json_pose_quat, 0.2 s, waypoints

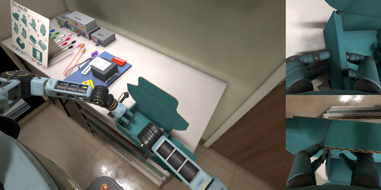R 431 -86 902, 33 -8 -94, -2 99 -10, 36, tips 19 -24 131, 19 28 131, -19 23 131, -19 -24 131. L 451 116 883, 32 -43 -84, -18 -90 39, 5, tips 19 8 108, 19 -14 105, -19 -13 105, -19 8 107. Base. Camera 177 -160 1591, 49 36 -80, 62 -78 3
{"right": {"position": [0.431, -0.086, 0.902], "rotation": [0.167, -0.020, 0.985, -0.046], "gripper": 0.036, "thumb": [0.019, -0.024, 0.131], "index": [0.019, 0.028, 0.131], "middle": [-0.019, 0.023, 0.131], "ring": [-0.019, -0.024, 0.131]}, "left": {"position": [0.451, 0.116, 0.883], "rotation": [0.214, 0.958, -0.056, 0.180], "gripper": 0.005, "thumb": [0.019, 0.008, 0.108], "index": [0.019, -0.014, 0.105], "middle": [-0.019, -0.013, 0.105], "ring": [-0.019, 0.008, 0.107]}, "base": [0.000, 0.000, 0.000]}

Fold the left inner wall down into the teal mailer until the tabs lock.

{"right": {"position": [0.433, -0.092, 0.939], "rotation": [0.078, 0.001, 0.996, -0.048], "gripper": 0.003, "thumb": [0.019, -0.011, 0.127], "index": [0.019, 0.002, 0.123], "middle": [-0.019, 0.002, 0.123], "ring": [-0.019, -0.002, 0.123]}, "left": {"position": [0.451, 0.115, 0.878], "rotation": [0.223, 0.956, -0.059, 0.183], "gripper": 0.000, "thumb": [0.019, -0.002, 0.098], "index": [0.019, 0.001, 0.095], "middle": [-0.019, 0.000, 0.095], "ring": [-0.019, -0.005, 0.094]}}
